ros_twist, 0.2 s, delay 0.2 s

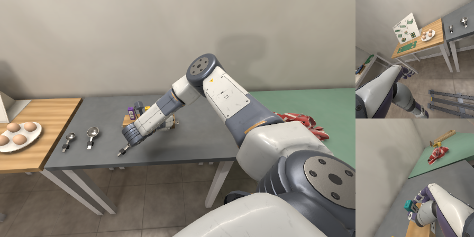R 586 -333 88, 76 -53 -38, -58 -82 -2, 10, tips 16 28 124, 16 62 126, 7 45 63, -10 43 56, -22 42 51. L 341 516 256, 0 0 -100, -100 0 0, 96, tips 15 12 123, 21 -106 124, 4 -106 125, -13 -107 122, -28 -104 102. Base. Head -37 45. Camera 115 -49 586, 56 -43 -71, -60 -80 0

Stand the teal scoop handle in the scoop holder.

right_twist: {linear: {x: -0.045, y: 0.028, z: 0.028}, angular: {x: 0.00, y: 0.00, z: 0.00}}
right_gripper: {position: 0.020}
right_thumb: {thumb_x: -0.001, thumb_y: -0.036, thumb_z: 0.000}
right_index: {index_x: 0.000, index_y: 0.045, index_z: 0.000}
right_middle: {middle_x: 0.000, middle_y: 0.000, middle_z: 0.000}
right_ring: {ring_x: 0.001, ring_y: -0.003, ring_z: 0.006}
right_little: {little_x: 0.000, little_y: 0.000, little_z: 0.000}
left_twist: {linear: {x: 0.000, y: 0.000, z: 0.000}, angular: {x: 0.00, y: 0.00, z: 0.00}}
left_gripper: {position: 0.096}
left_thumb: {thumb_x: 0.000, thumb_y: 0.000, thumb_z: 0.000}
left_index: {index_x: 0.000, index_y: 0.000, index_z: 0.000}
left_middle: {middle_x: 0.000, middle_y: 0.000, middle_z: 0.000}
left_ring: {ring_x: 0.000, ring_y: 0.000, ring_z: 0.000}
left_little: {little_x: 0.000, little_y: 0.000, little_z: 0.000}
cmd_vel: {linear: {x: 0.000, y: 0.000}, angular: {z: 0.00}}
head: {pan: 0.00, tilt: 0.00}
